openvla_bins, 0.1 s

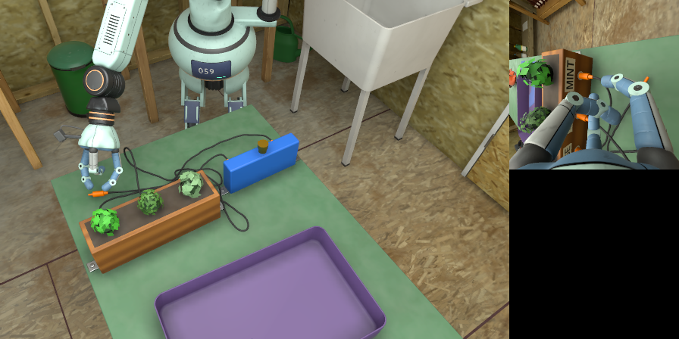R -391 39 1017, -11 99 8, -2 -8 100, 31, tips 0 29 102, 18 10 146, -18 10 146. Base. Camera 1723, 4 -64 -77

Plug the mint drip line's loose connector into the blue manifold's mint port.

130 126 128 129 134 147 55 128 128 128 128 128 128 128 128 128 128 128 128
